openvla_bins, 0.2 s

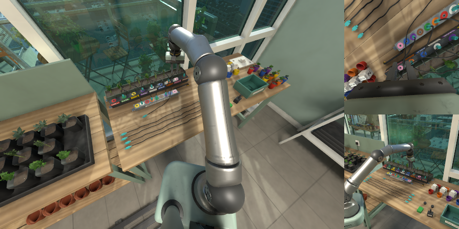R 17 -288 764, 0 52 86, -100 -3 1, 23. Base. Head 11 56. Camera 667, 0 -56 -83

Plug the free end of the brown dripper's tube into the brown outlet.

97 160 113 93 140 155 54 128 128 128 128 128
